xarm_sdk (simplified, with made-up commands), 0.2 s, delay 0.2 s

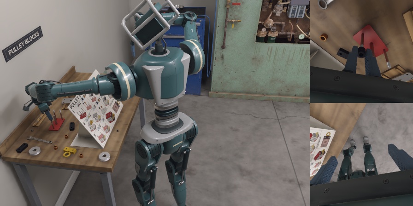R 396 -128 350, 0 0 -100, 0 -100 0, 110. L 449 490 97, -1 -20 -98, 100 -5 0, 17. Base. Camera -981 703 1042, 69 -46 -56, -57 -82 -4
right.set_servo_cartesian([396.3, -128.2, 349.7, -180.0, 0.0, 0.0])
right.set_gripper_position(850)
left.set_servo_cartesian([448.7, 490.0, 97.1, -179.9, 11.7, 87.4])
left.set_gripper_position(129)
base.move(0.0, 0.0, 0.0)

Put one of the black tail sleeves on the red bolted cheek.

left.set_servo_cartesian([448.9, 490.0, 89.0, -179.9, 11.7, 87.3])
left.set_gripper_position(72)
base.move(-0.1, 0.0, 0.0)
